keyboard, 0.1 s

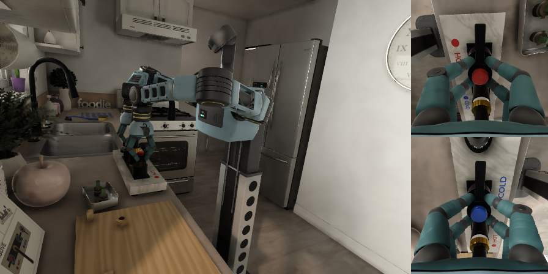R -308 291 959, -1 100 0, 87 1 48, 13, tips 20 -15 130, 19 15 130, -19 14 130, -19 -15 130. L -215 291 793, 0 100 0, -89 0 -45, 14, tips 19 15 130, 19 -15 130, -19 -13 130, -19 15 130. Base. Camera 412, 2 24 97, 100 -9 0

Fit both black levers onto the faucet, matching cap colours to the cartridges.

R> f3 x13 L> f3 x14
